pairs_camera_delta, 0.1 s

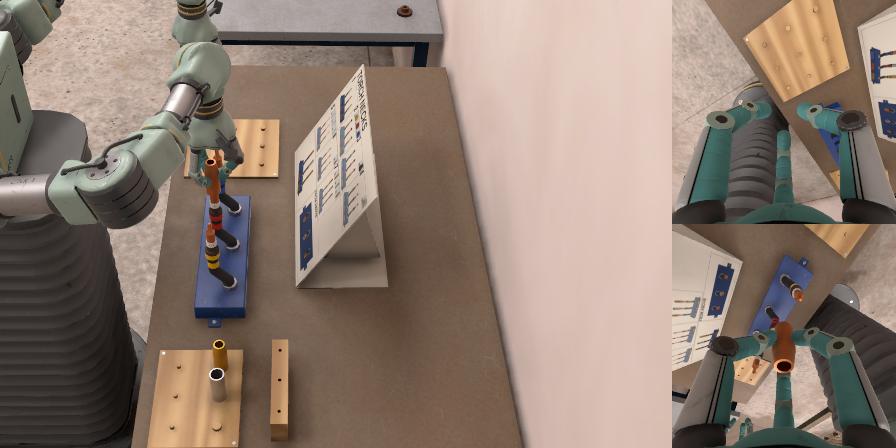R -226 -91 1561, -4 69 72, -100 0 -5, 21, tips 0 -18 145, 15 9 146, -18 10 146. L -301 -334 1876, -3 69 72, 100 0 5, 35, tips 0 26 146, 22 -13 146, -22 -13 146. Base. Camera 1375, 3 -69 -72

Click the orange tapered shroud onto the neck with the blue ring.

R: position x=-6 y=-51 z=+48 rotation rx=+0.3 ry=+0.1 rz=-0.1 grip=-15 thumb thumb_x=+0 thumb_y=+13 thumb_z=-6 index index_x=-18 index_y=-8 index_z=-10 middle middle_x=+18 middle_y=-10 middle_z=-10 | L: position x=+0 y=+0 z=+0 grip=+1 thumb thumb_x=+0 thumb_y=-1 thumb_z=+0 index index_x=+0 index_y=+1 index_z=-1 middle middle_x=+0 middle_y=+1 middle_z=+0 | base forward=+0 left=+0 turn_left=+0.0
